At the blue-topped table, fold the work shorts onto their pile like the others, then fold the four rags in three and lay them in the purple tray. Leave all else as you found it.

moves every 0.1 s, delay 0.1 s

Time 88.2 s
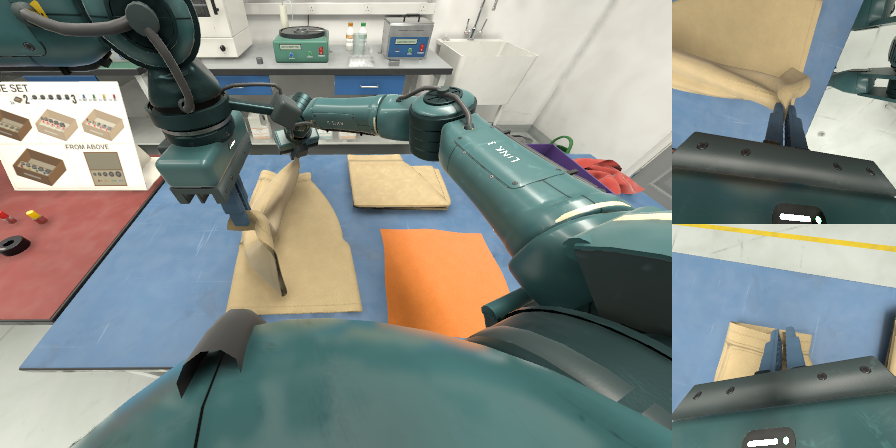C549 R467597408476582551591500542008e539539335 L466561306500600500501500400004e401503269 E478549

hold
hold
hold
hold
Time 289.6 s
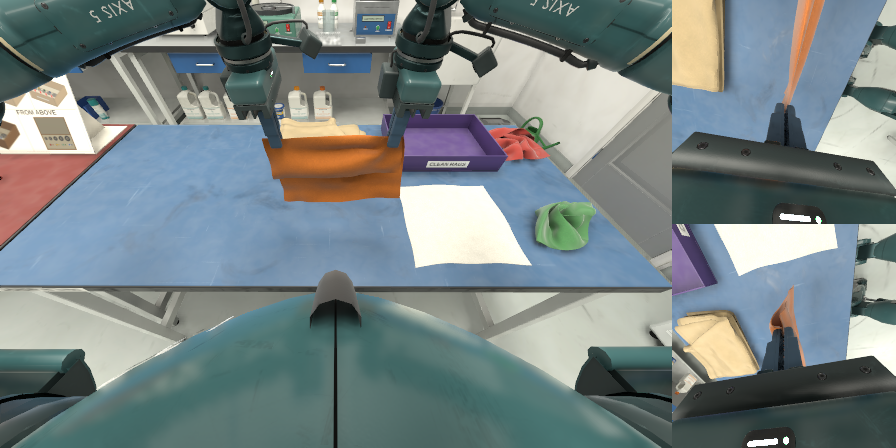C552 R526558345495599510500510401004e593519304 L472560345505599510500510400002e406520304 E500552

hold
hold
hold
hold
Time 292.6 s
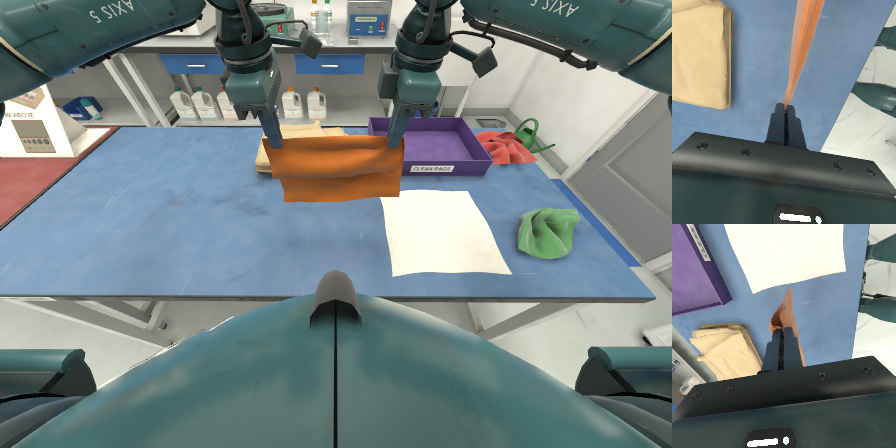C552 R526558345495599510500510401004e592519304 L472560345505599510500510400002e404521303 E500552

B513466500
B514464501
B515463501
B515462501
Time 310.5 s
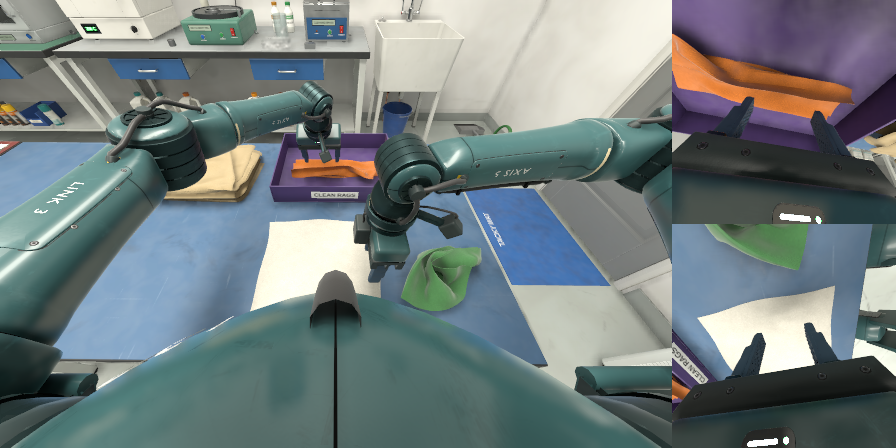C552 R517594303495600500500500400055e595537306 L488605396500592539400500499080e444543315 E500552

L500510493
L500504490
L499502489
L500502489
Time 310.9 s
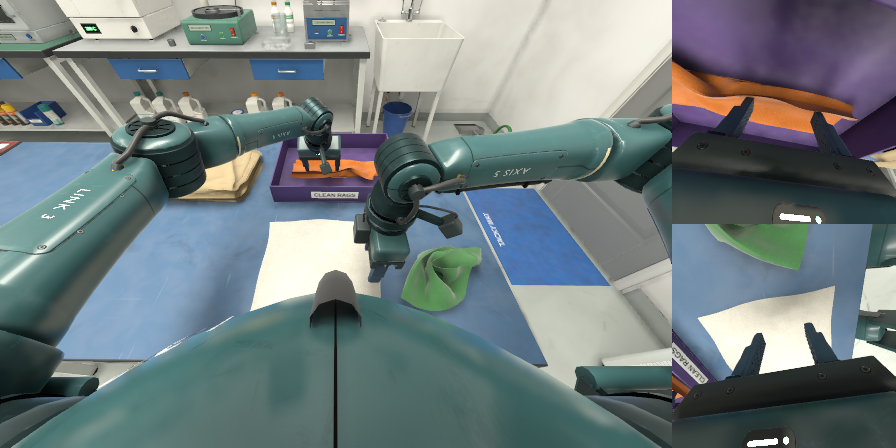C552 R517594303495600500500500400055e595537306 L488611393500592539400500499080e442546315 E500552

L500502489
L500503489
L499502489500500500500
L500502489
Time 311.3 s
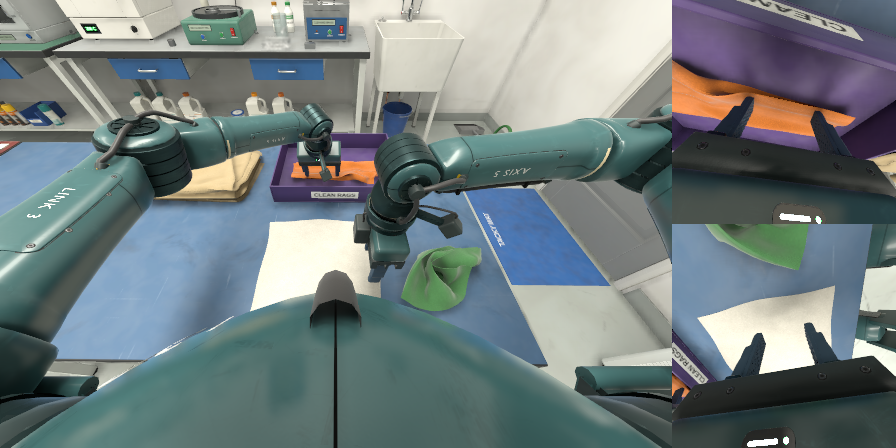C552 R517594303495600500500500400055e595537306 L488612389500592539400500499080e438545314 E500552

L500501489500500500497
L499493489499500500500
L497479490498500500494
L497469490497500500500
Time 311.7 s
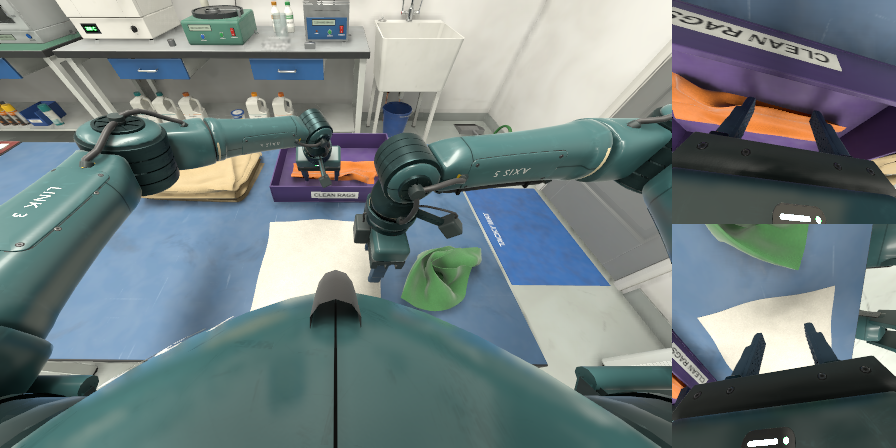C552 R517594303495600500500500400055e595537306 L488612384500592539400500499077e433544314 E500552

L497467489497500500496
L496468490496500500500
L496468490496500500500
L496476493
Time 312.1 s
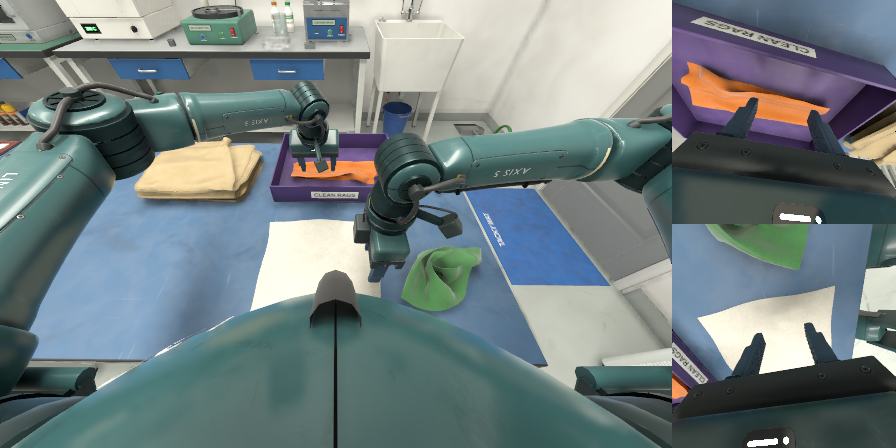C552 R517594303495600500500500400055e595537306 L486598380500594535400500499070e429536314 E500552

L499489496
hold
L500500500
hold
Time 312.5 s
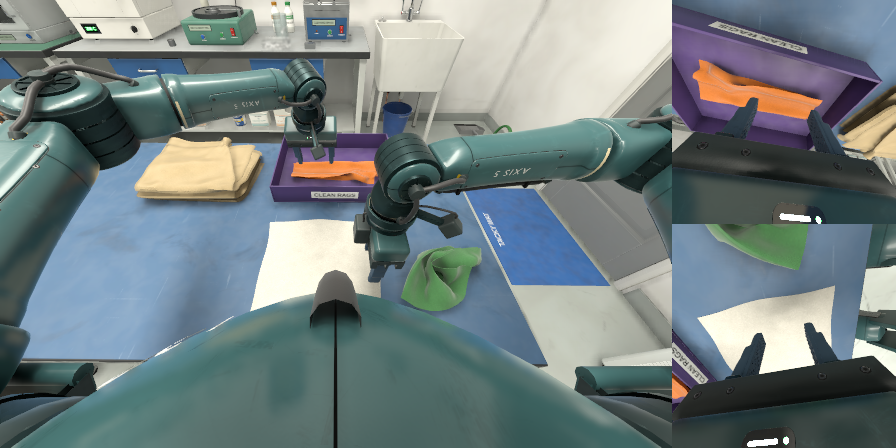C552 R517594303495600500500500400055e595537306 L486592377500594533400500499070e427533313 E500552

L498501493499496499500
R500502500 L494504482498490498497
R500503499 L492505474497485497500
R499504498 L491505472496484497500
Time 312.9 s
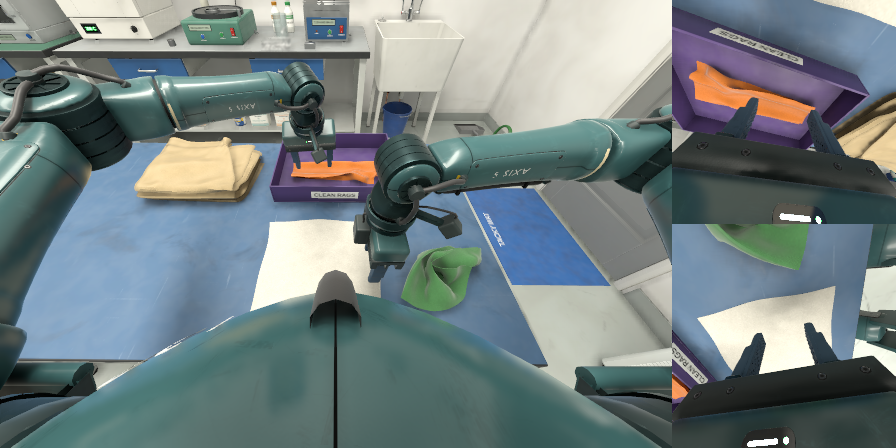C552 R517595303495600500500500400055e595537306 L484593373499595531401502490066e425533313 E500552

R499504499 L491505472496484497500e486496496
R500504499 L491505472496484497500
R500503499 L492505472497484497500
R500503499 L492506471496484497500
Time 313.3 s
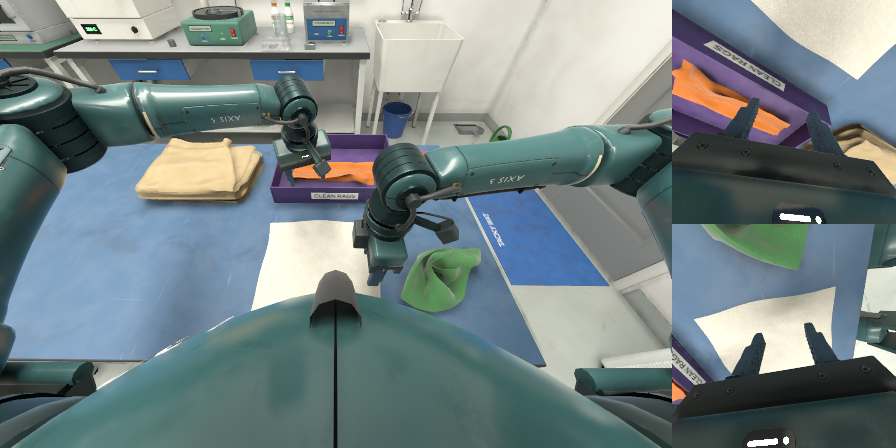C552 R517597302495600500500500400055e595538306 L480596361496597526406506466067e418533311 E500552

R499503499 L491505472496484497497
R500504499 L491505472496484497500
R500504499 L492505472497484497500
R500503499 L492505472497484497500
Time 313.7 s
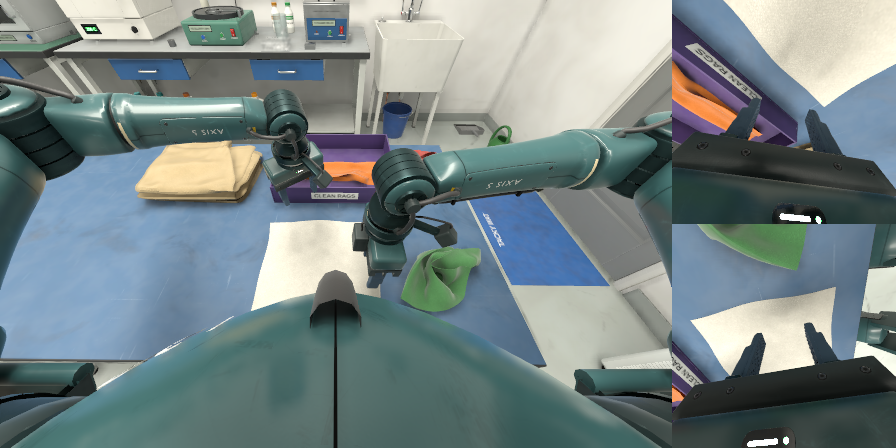C552 R517599302495600500500500400055e595539306 L477598348495598520417508444064e412533308 E500552

R500503498 L491505472496484497500
R500503498 L491505472496484497500
R500504499 L492505472496484497500
R499504499 L492505472497484497496
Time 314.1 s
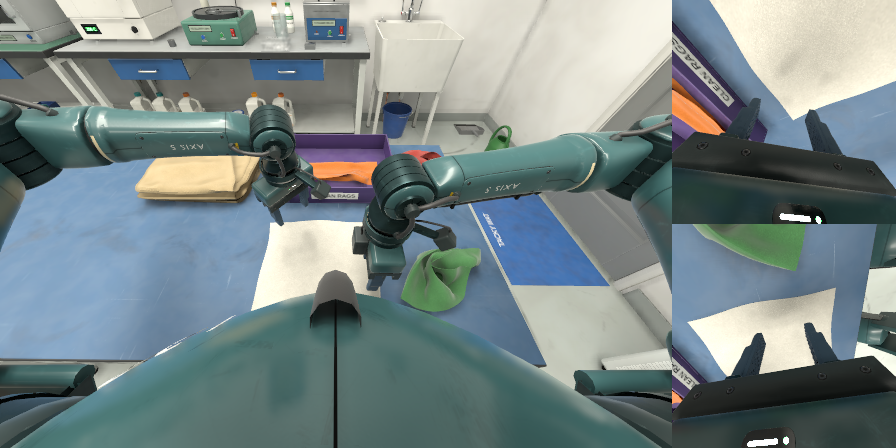C552 R517600301495600500500500400055e594540306 L473600336496599515433508426064e406535306 E500552

R499503499 L492505473497484497500
R500503499 L491505473496484497500
R500503499 L491505472496484497500
R500503499 L491505472497484497500
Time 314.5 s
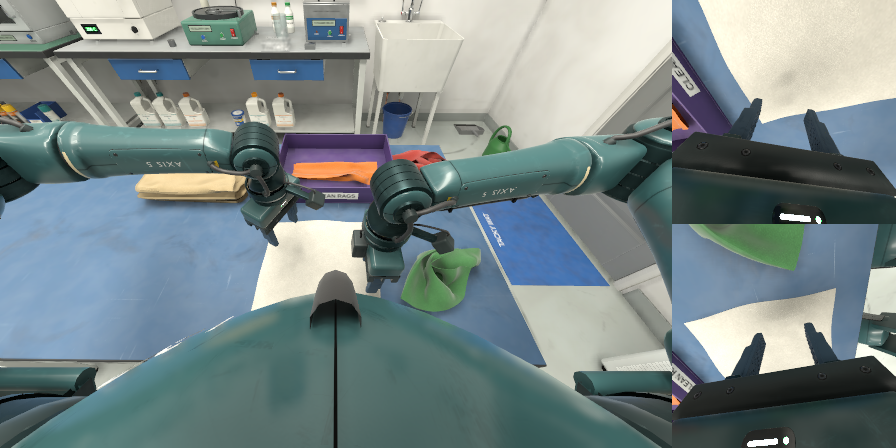C552 R517602301495600500500500400055e594541306 L470602325497600509453507412060e400537302 E500552

R500503499 L492505472497484497500
R500504499 L492505472496484497497
R500504499 L492506472496484497500e487502489
R499504499 L491506472497484497497
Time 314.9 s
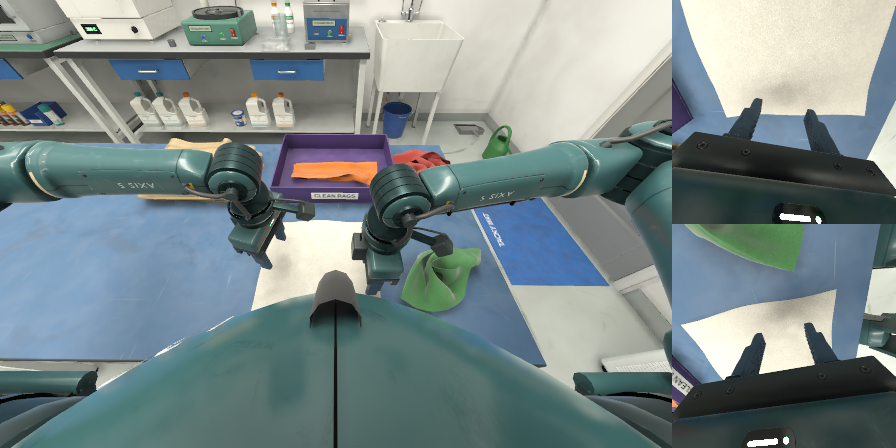C552 R517603300495600500500500400055e594541306 L466604312500600504476504403056e394540297 E500552

R499503499 L491505472497485497500
R500503499 L492505472496485497500
R500502499 L494503479497488498500
hold
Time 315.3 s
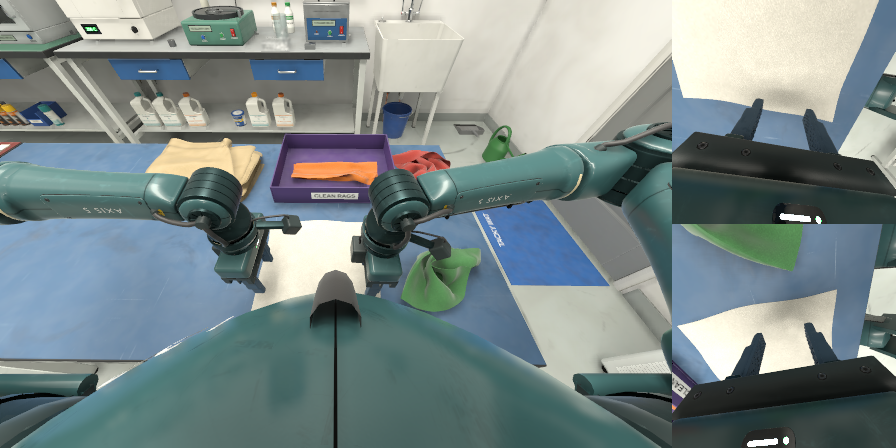C552 R517605300495600500500500400055e594542306 L463606301504600501498501400056e388541292 E500552

hold
hold
L500500500
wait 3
R502517502 L500518502
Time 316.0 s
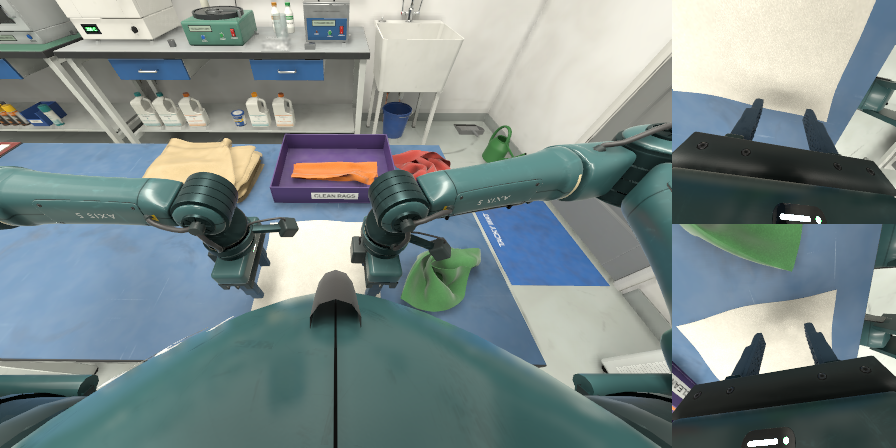C552 R517605300495600500500500400055e594543306 L463606299504600500501500400056e386542290 E500552

R503532503 L501533504
R503528503 L501528503
R501514501 L501514501500500499500
R500508500 L500508500
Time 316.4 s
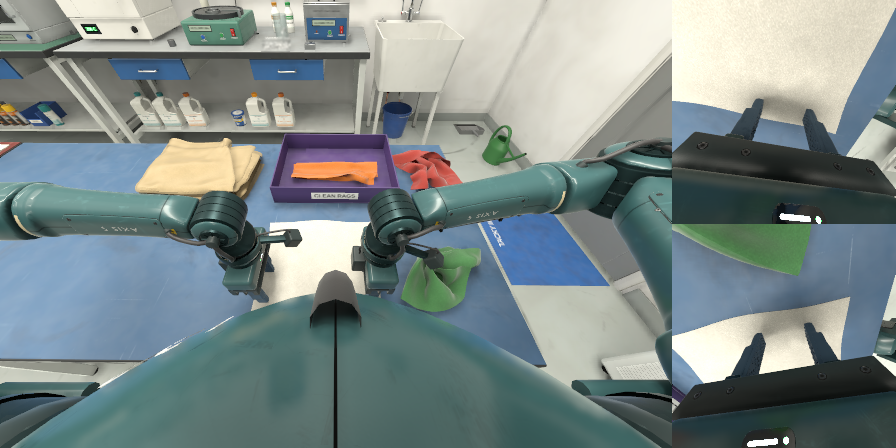C552 R517613301495600500500500400055e594548305 L463615300504600500500500400056e387547291 E500552

R500507500 L500507500
R500504500 L500504500
L500503500500500500497
R500501500500499500497
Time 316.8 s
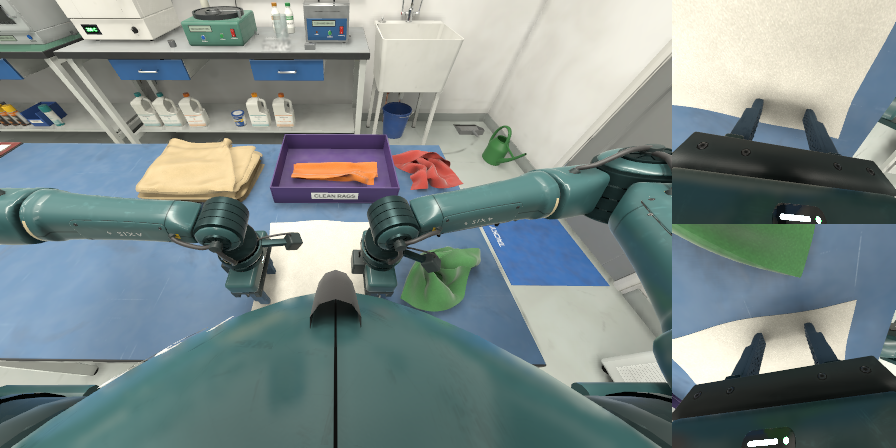C552 R517616301495600500500500400055e594549306 L463618301505600500500500400056e387548291 E500552

hold
L500503500500499500497
hold
R500501500500500500497 L500503500500500500497
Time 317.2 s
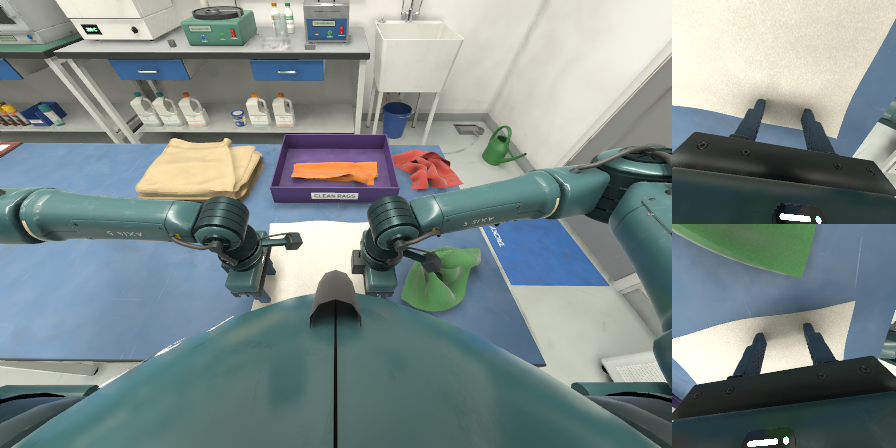C552 R517616301495600500501500400053e594549306 L463618301505600500501500400051e387548291 E500552

hold
hold
hold
R500501500499500500497 L499503500500500500497
L499503500500500500496
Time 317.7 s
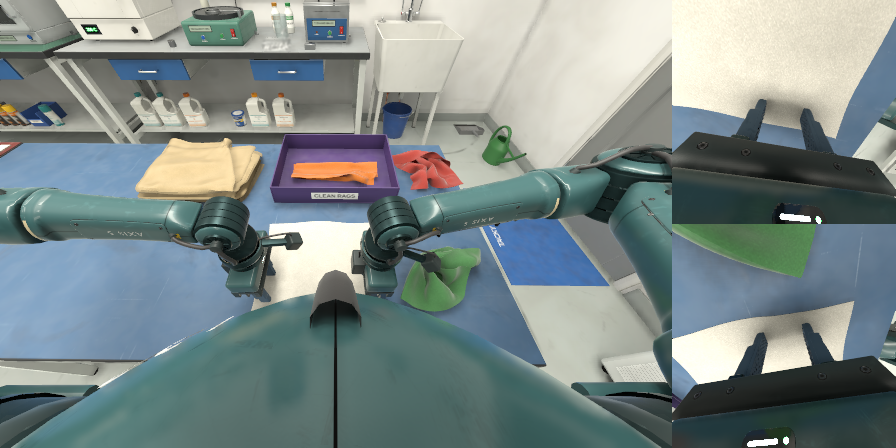C552 R517616301495600500501500400050e594549306 L463618301505600500501500400048e388548291 E500552

hold
R500501500500500500497 L500503500500500500497
hold
hold
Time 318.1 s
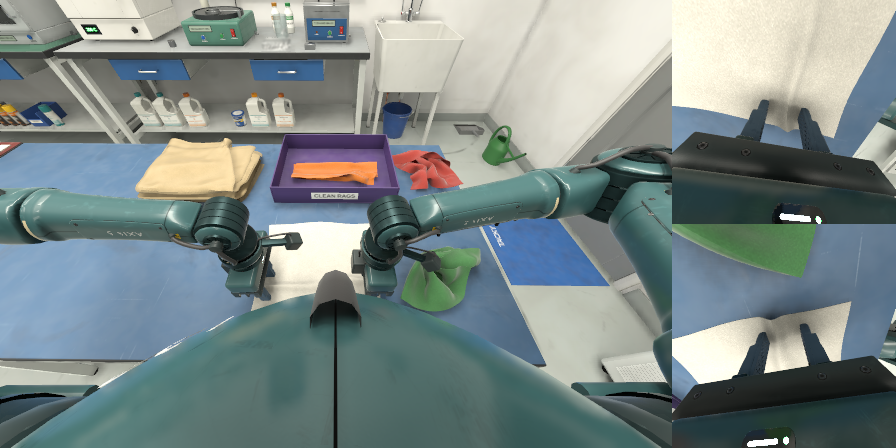C552 R517616301495600500501500400044e594549306 L463618301505600500500500400042e387548291 E500552

hold
R500501500500500500497 L500503500500500500497
L500503500500500500509
hold
hold
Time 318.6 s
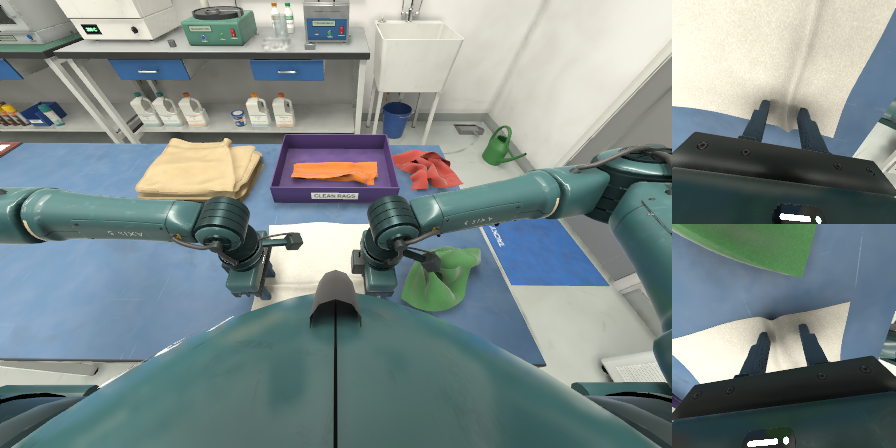C552 R517616301495600500501500400041e594549306 L463618301505600500500500400040e388548291 E500552

R500501500500500500497 L499503500500500500497
hold
hold
hold
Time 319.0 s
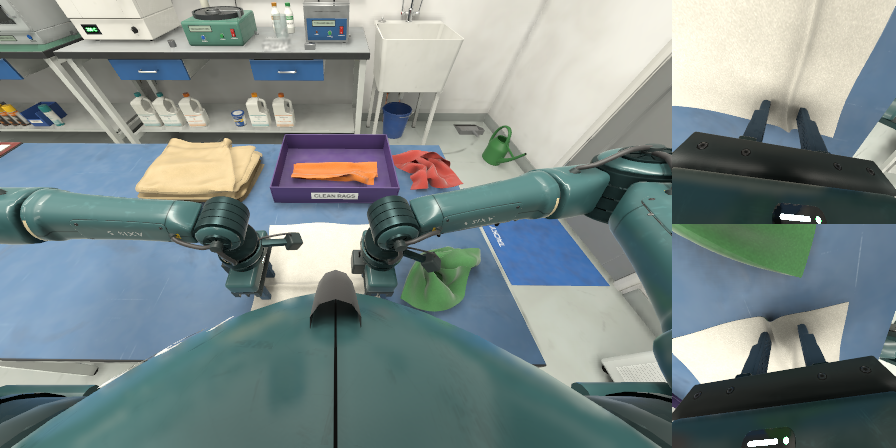C552 R517616301495600500501500400038e594549306 L463618301505600500500500400038e388548291 E500552

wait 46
R500501500500500500497 L500503500500499500497
hold
L500503500500500500497
hold
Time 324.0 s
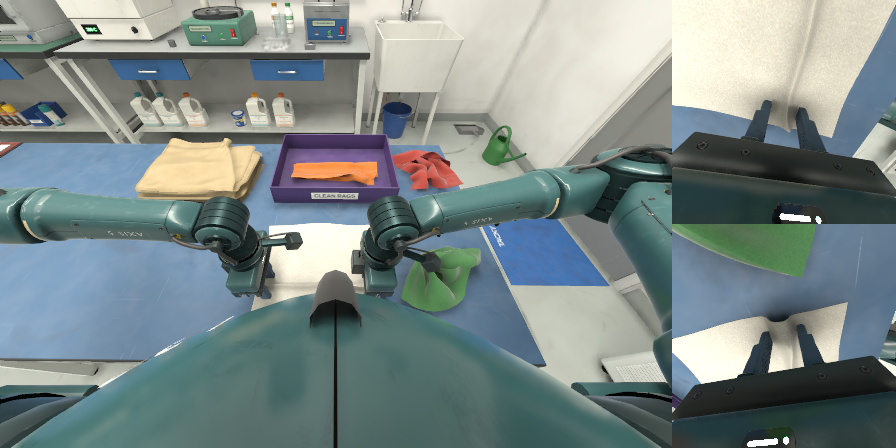C552 R517616301495600500501500400035e594549306 L463618301505600500501500400035e388548291 E500552

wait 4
L499503500500500500503
hold
hold
L500503500500500500497
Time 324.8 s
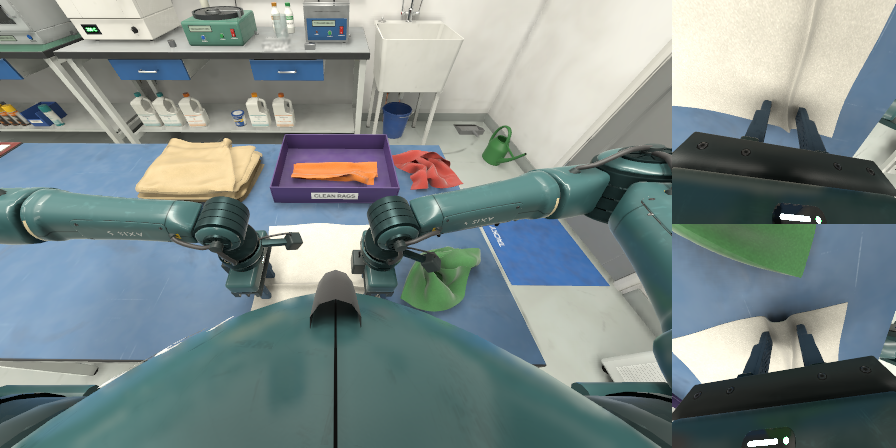C552 R517616301495600500501500400035e594549306 L463618301505600500501500400035e387548291 E500552

hold
hold
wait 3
L500503500500500500503
hold
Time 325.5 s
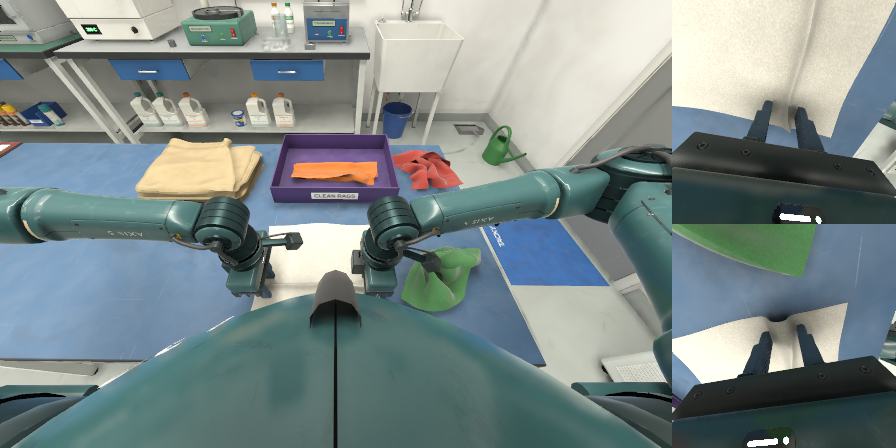C552 R517616301495600500501500400035e594549306 L463618301505600500501500400033e388548291 E500552

hold
L499503499500500499497
hold
hold
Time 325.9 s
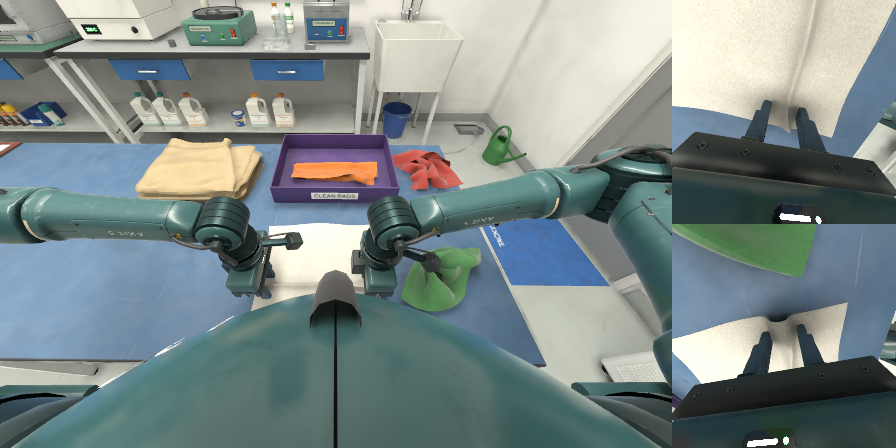C552 R517616301495600500501500400035e594549305 L463618301505600500501500400034e387548291 E500552

hold
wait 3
L500504500500500501503
hold
hold
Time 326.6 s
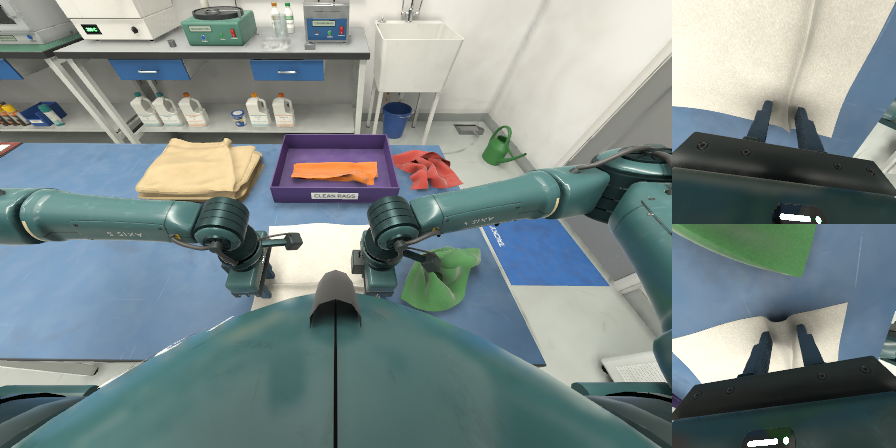C552 R517616301495600500501500400035e594549306 L463618301505600500500500400035e387548291 E500552

L499503499500500500497
hold
hold
hold
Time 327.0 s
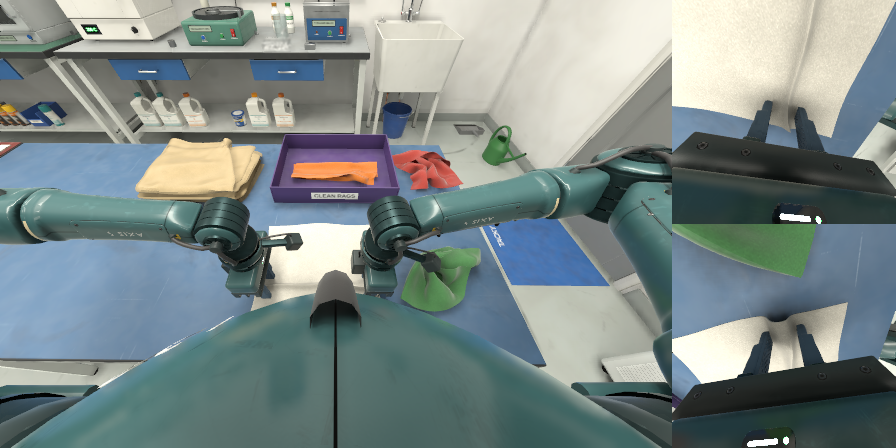C552 R517616301495600500501500400035e594549306 L463618301505600500500500400032e388548291 E500552

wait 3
L500503500500500500503
hold
hold
L499503500500500500497
hold
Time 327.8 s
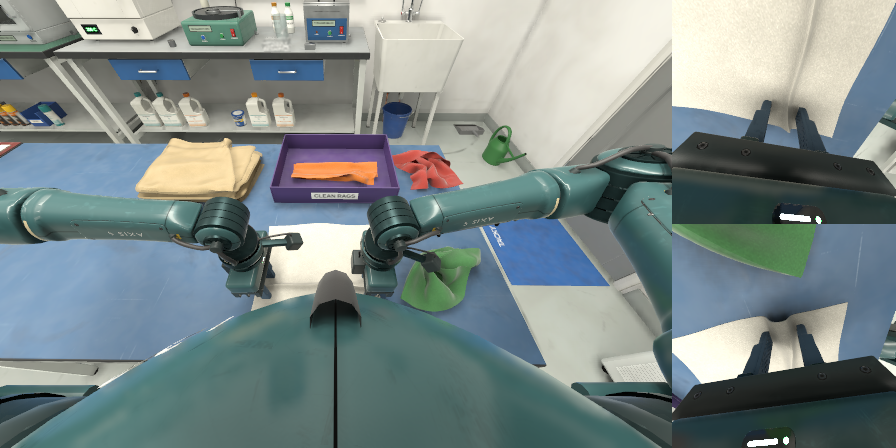C552 R517616301495600500501500400035e594549306 L463618301504600501500500400035e388548291 E500552

hold
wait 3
L500503500500499500503
hold
hold
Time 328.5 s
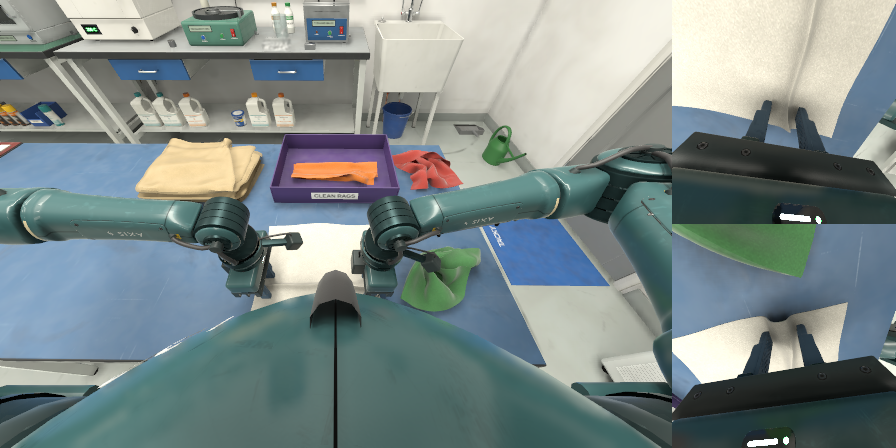C552 R517616301495600500501500400035e594549306 L463618301505600501501500400035e388548291 E500552

L500503499500500500497
R500501500499500500497
L499503500500500500497
R500501500500500500500
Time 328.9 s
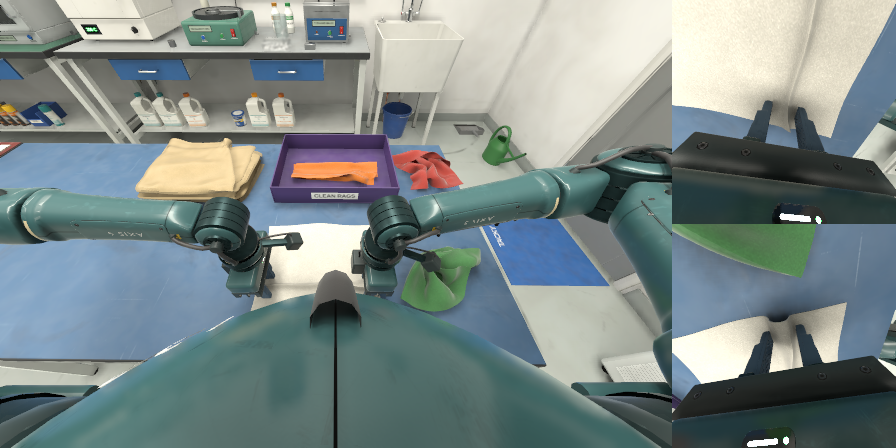C552 R517616301495600500501500400032e594549306 L463618301504600500501500400030e388548291 E500552

R500501500500500500497
hold
hold
R500501500500500500497 L500503500500500500497
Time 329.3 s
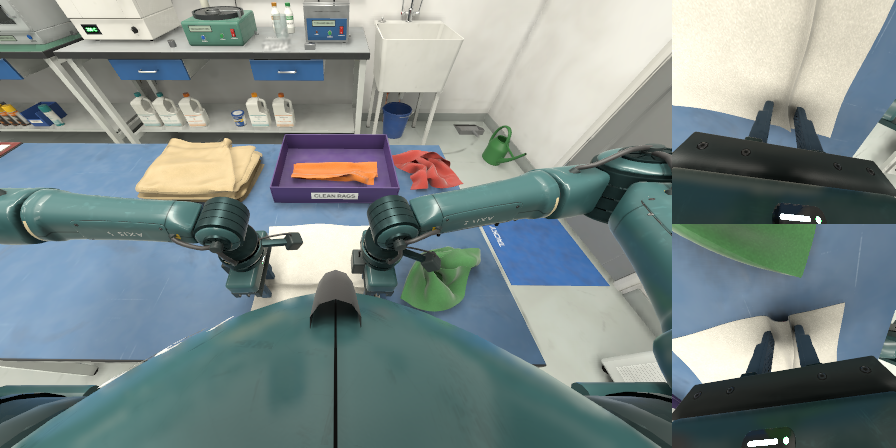C552 R517616301495600500501500400030e594549306 L463618301505600500501500400030e388548291 E500552

L500503500500500500496
hold
R500501500500500500497
hold
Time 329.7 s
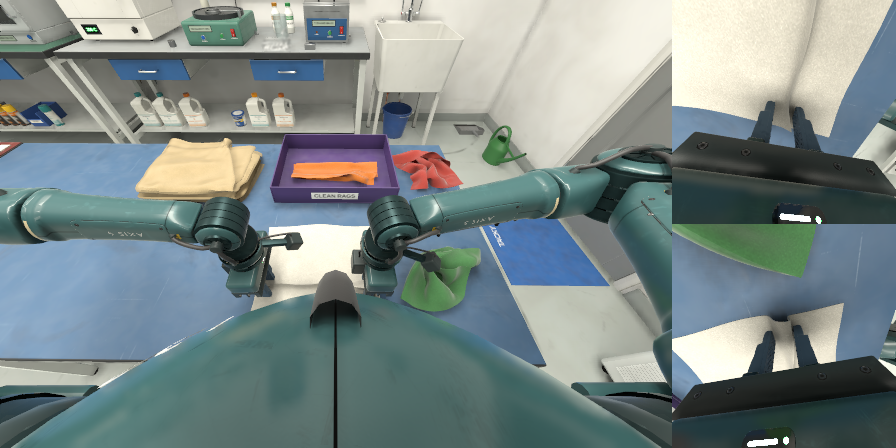C552 R517616301495600500501500400024e594549306 L463618301505600500501500400026e388548291 E500552

R500501500500500500497 L499503500500500500497
hold
L500503500500500500497
hold
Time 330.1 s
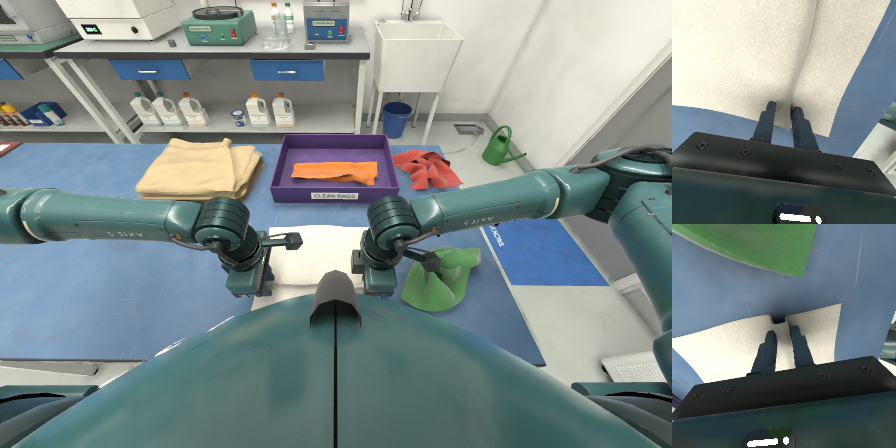C552 R517616301495600500501500400021e594549306 L463618301505600500501500400021e388548291 E500552

R500501500500500500497 L499503500500500500497
R500501500500500500509
hold
R500501500500500500497 L500503500499500500497
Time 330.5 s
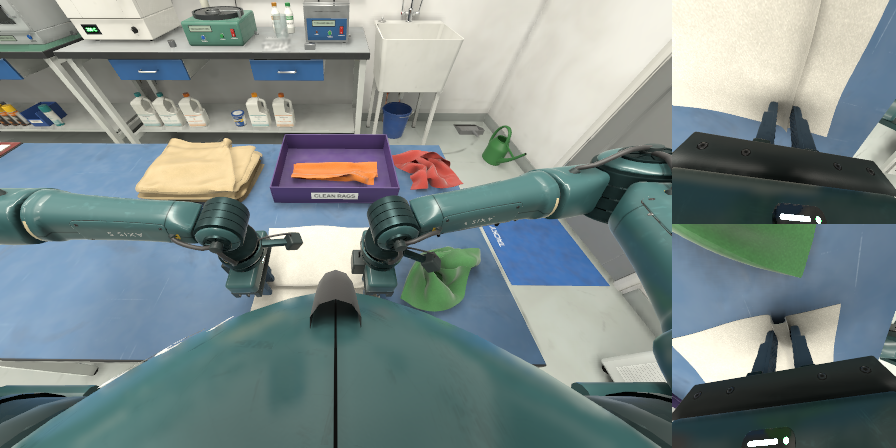C552 R517616301495600500501500400020e594549306 L463618301505600501501501400018e387548291 E500552

hold
hold
hold
R500501500499500500497 L500503500500500500497
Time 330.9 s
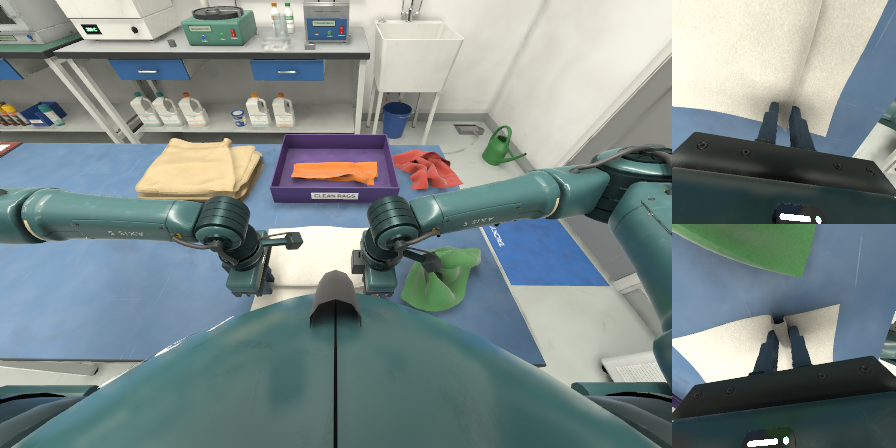C552 R517616301495600500501500400017e594549306 L463618301505600500501500400016e388548291 E500552

hold
R500501500500500500500
hold
R500501500500500500496 L499503499500500499497
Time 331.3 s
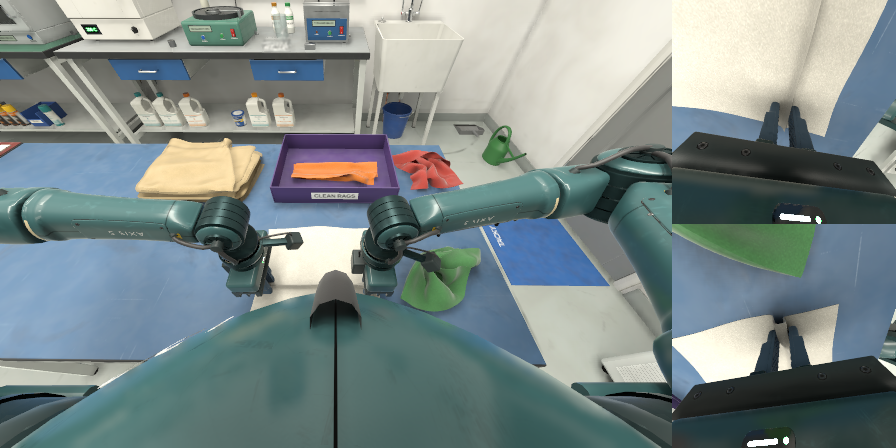C552 R517616301495600500501500400015e594549306 L463618301504600500501500400014e388548291 E500552

hold
L500503500500500500500
hold
R500501500500500500495 L499503500500500500497
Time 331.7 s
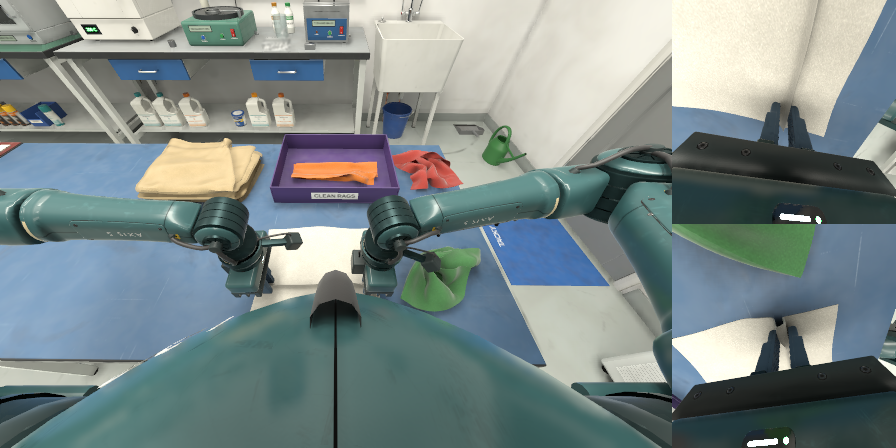C552 R517616301495600500501500400014e594549306 L463618301505600500501500400012e387548291 E500552

L499503500500500500497
L499503500500500500497
hold
R500501500500500500496 L500503500500500500497
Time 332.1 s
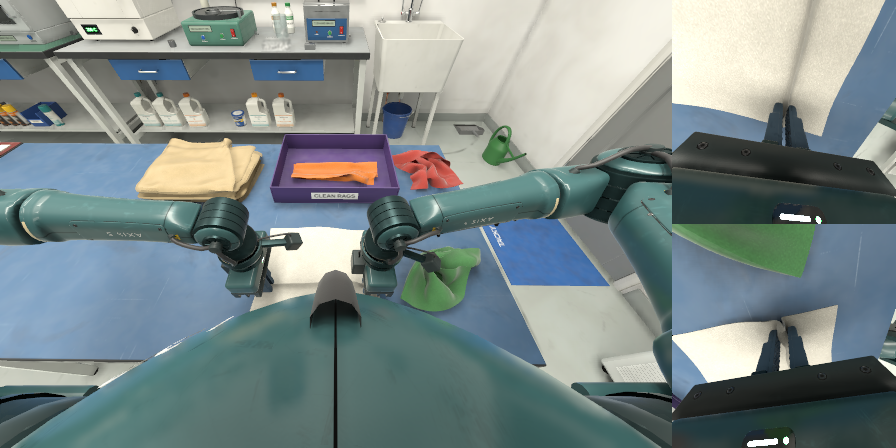C552 R517616301495600500501500400013e594549306 L463618301505600501501500400006e387548291 E500552

R500501500500500500504
hold
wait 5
R500501500500500500490
R500500500 L500502500
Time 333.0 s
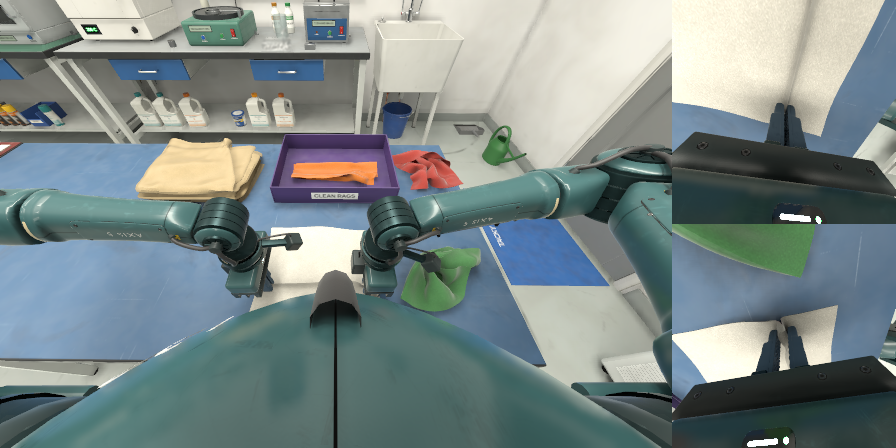C552 R517616301495600500501500400012e594549306 L463618301505600501501501400002e387548291 E500552

R500500500500500500494
R500499501500500500494 L500501500
R500499501500500500494
hold
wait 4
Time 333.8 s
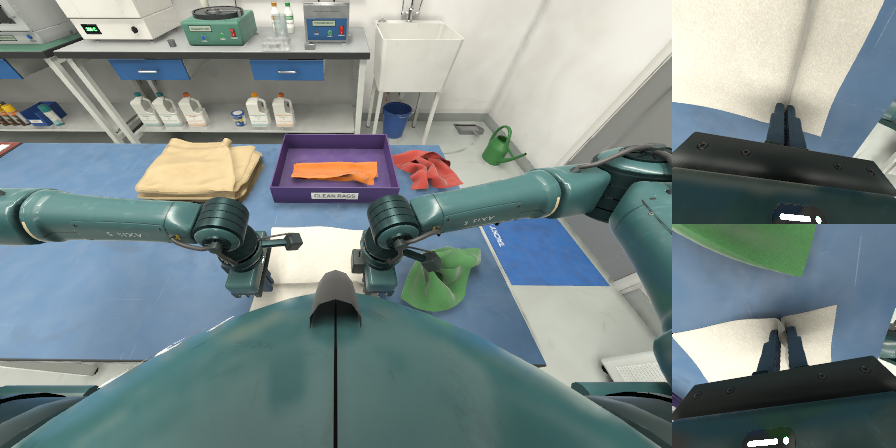C552 R517616301495600500501500400011e594549305 L463618300505600501501501400002e387548290 E500552

R500499500 L499500500
R500498500 L499498500
R500496500 L500497500
R500495500e500495501 L500495500
R500491501e500491501 L500490501e500492502
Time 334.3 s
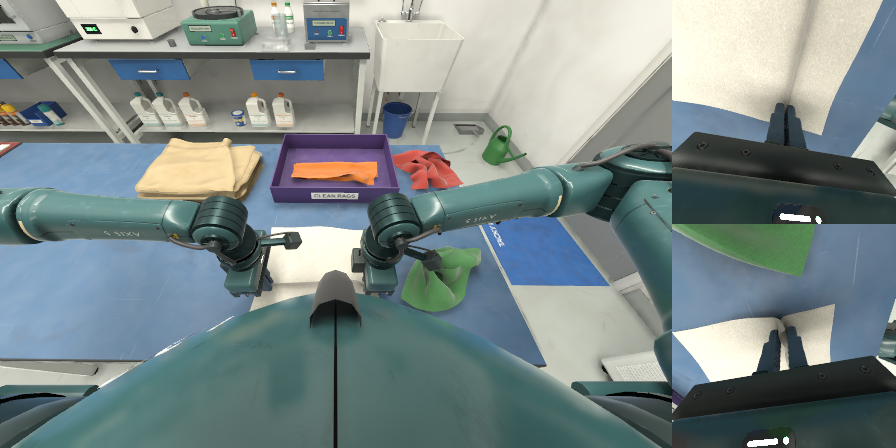C552 R517614301495600500501500400011e594548305 L463617300505600500501500400002e387548290 E500552

R500486502 L500485503
R500483503 L500483503
R500483504 L500483503
R500483504 L500484503
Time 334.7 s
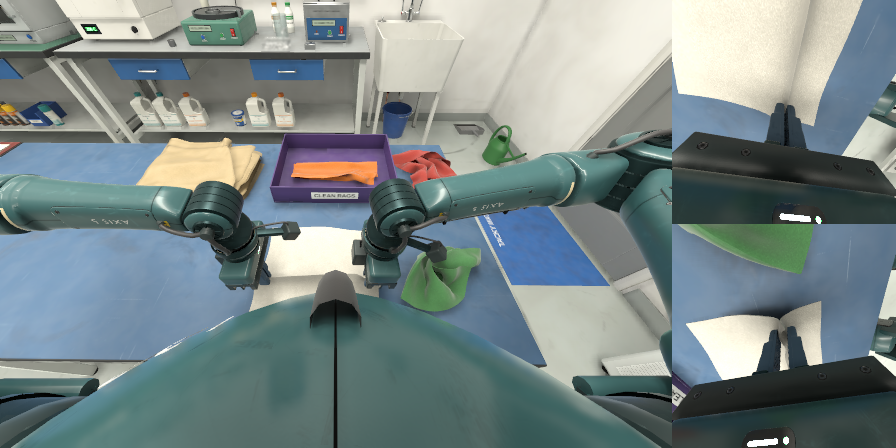C552 R517608302495600500501500400011e594544306 L463610301505600501501501400002e387544291 E500552

R500484503 L500485503
R500490502 L500490502
hold
hold
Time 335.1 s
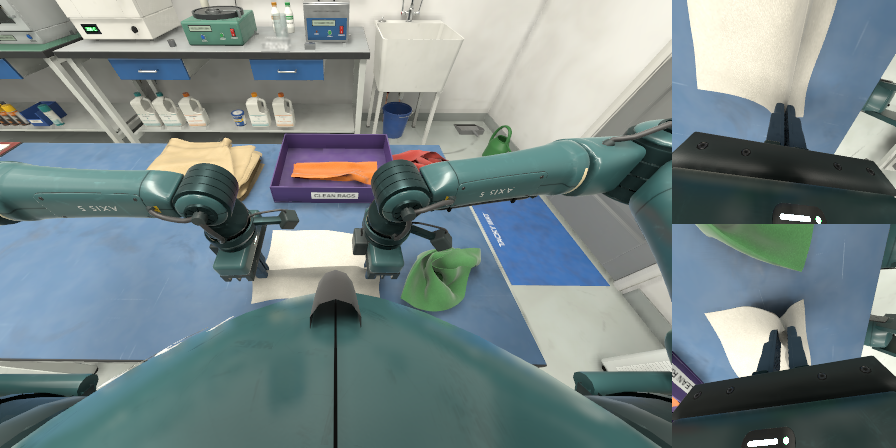C552 R517603303495600500501500400011e595541306 L463605302505600501501501400002e387541291 E500552

hold
hold
R500486504 L500486504
R500471509 L499471508
R500464512501501500500 L499465511501500500500
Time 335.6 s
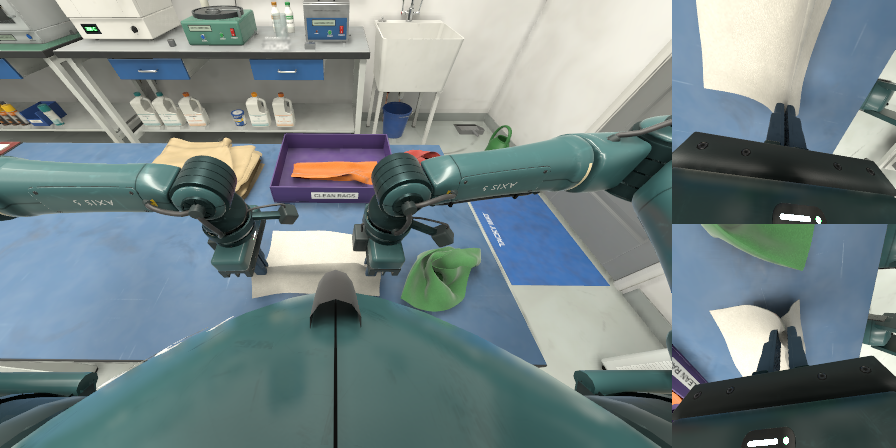C552 R517599304495600500501500400011e595540306 L463601304505600501501501400002e387540291 E500552

R500465511 L500466511
R500465511501500500500 L500465511501500501500e503480502
R500465512 L500465510
R500465512501500500500 L500465510501500500500
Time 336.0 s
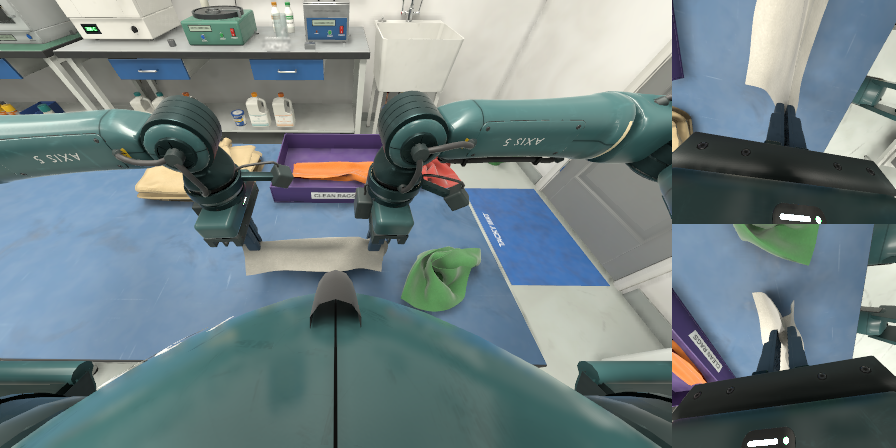C552 R517584309495600502501502400011e595532306 L463586308505600502501502400002e387533291 E500552

R501466512502500499500 L501466512501500500500
R506470518503500499500 L506470518503500501500
R512473525504500499500e508484493 L512473525505500501500
R515475529505500499500 L515475528505500501500
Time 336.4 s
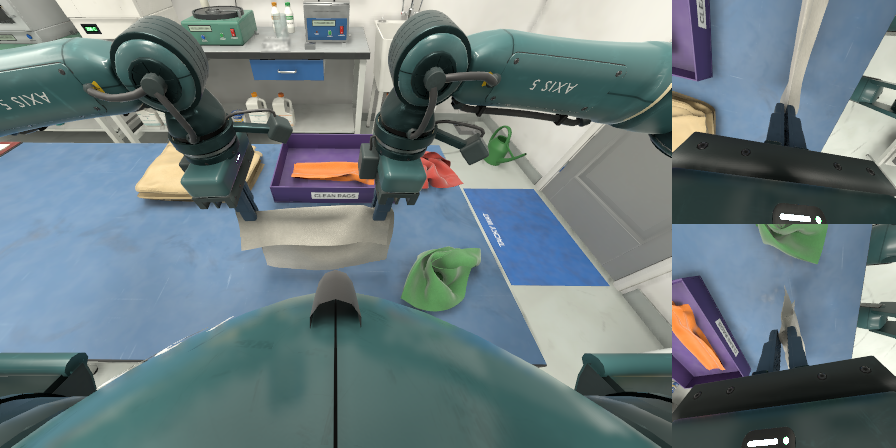C552 R519570316496600505501505400011e595525305 L465572315504600505501505400002e389526292 E500552

R515475529506500499500 L516475528505500501500
R515475529506500499500 L515475528506500501500
R514477530506501499500 L514476529506500501500
R509485533507501499500 L509484533507500500500e514490507
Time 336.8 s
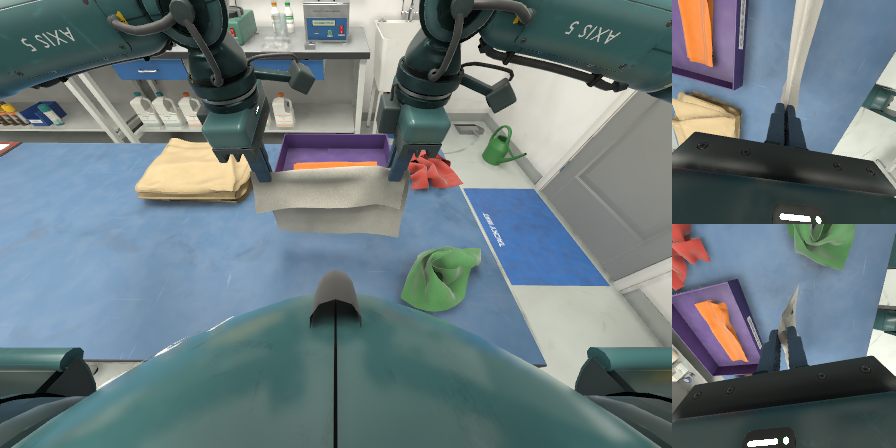C552 R525559328497599513501513401011e598520302 L471561327503599513501513401002e398520298 E500552

R503493537507500500500 L503493537508500500500e509496505
R500498539508499500500 L500498539508500500500e507498504
R500499539508500500500 L500499539507500500500
R500498539508500500500 L500497539508500500500
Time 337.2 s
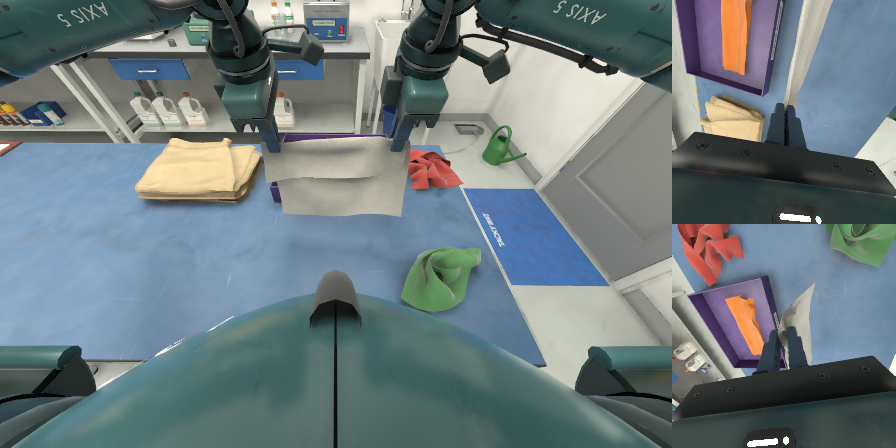C552 R527556343497597523501523403012e597519302 L472558343502597523501523403002e403518301 E500552

R500498539508500500500 L500498538508500500500
R500498538508500500500 L500498538508500500500
R500498538508500500500 L501498539508500499500
R500498539508500500500 L500497539508500499500
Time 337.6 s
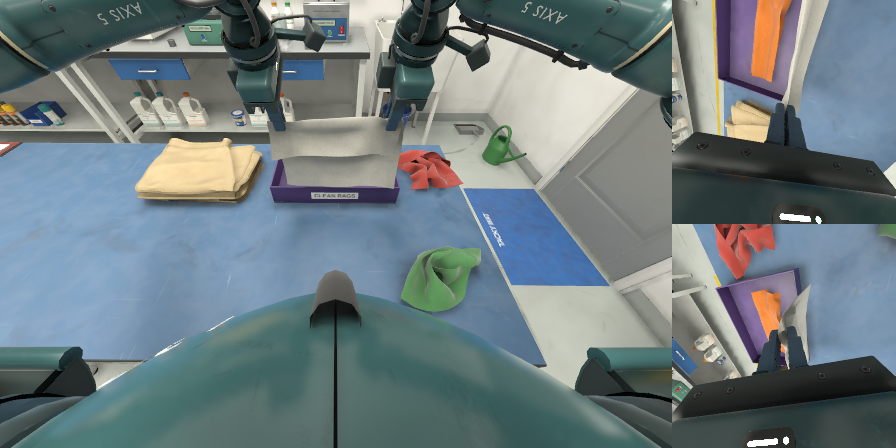C552 R527555360497594533500533406012e593520305 L472557359502594533501533406002e407518303 E500552

R500500539508500500500 L500499538508500500500
R499508536508500500500 L500509536508500500500
R500518534509500500500 L501519535509500500500
R499524533510500500500 L500524534509500500500
